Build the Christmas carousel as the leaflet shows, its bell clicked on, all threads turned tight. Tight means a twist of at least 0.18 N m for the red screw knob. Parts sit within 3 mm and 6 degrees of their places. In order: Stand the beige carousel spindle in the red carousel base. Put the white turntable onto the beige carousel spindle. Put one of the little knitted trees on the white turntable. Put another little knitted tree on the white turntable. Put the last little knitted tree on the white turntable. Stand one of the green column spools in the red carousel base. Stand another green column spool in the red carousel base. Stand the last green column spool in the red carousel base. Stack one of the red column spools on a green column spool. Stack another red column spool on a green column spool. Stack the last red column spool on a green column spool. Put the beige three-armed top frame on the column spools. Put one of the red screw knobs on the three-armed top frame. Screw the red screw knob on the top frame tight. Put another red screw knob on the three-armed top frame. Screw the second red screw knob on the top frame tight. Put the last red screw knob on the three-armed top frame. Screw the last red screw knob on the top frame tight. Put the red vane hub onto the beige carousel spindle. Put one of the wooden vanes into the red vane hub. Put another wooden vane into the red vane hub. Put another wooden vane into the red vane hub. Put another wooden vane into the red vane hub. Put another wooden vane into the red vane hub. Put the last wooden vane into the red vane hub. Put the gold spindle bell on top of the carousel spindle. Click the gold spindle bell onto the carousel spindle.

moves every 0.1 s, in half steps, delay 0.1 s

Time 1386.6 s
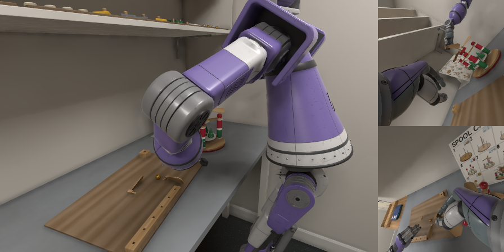C519 R507554506473538411422545543001t515535624i516557625m506545563r490543556e614528546 L478585443462565566495570429016t515469624i523438625m506438626r490460566e494521339

R500482526528476506500 L469514488500474474500
R502482526528476506500 L471516488502474474500
R502484526528476506500 L469514488502474474500
R500486526528476506500 L467514488500474474500e494500506
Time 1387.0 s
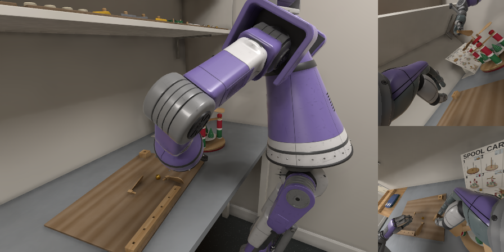C519 R508550512486555418413533536001t515535624i516557625m506545563r490543556e610526547 L472588440463572559524569431016t515469624i523438625m506438626r490460566e494522339

R500486526528476506500 L467518488500474474500
R502488526526476506500 L467518488502474474500
R502488528526476506500t503511496 L467518486502474474500
R502490528528476506500 L465520486500474474500
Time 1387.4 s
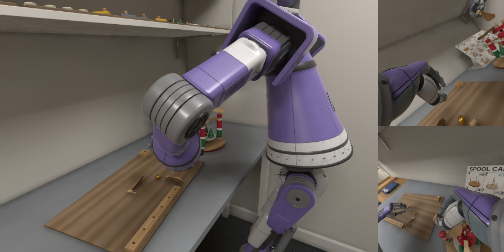C519 R508548518498571430406521525001t515535624i516557625m506545563r490543556e606525548 L464592437468578554550562440016t515469624i523438625m506438626r490460566e493522340

R504494530528476506500 L463524486500474474500
R504498530528476506500 L463526484500474474500
R504502530528476506500 L461530484500474474500
R504506528528476506500 L461534484500474474500
